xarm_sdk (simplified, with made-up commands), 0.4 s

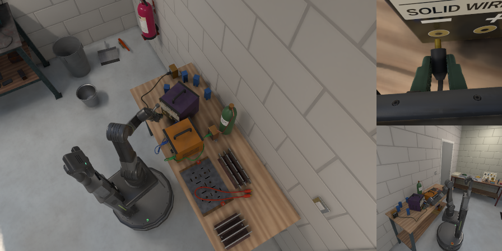R 466 199 60, 53 7 -85, 12 -99 0, 20. Base. Camera 32 -669 1793, 28 35 -90, 75 -66 -2
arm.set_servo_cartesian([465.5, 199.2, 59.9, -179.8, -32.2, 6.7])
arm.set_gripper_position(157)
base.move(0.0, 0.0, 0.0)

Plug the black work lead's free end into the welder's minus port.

arm.set_servo_cartesian([475.3, 197.6, 60.0, -179.8, -32.2, 6.8])
arm.set_gripper_position(1)
base.move(0.2, -0.1, 0.0)
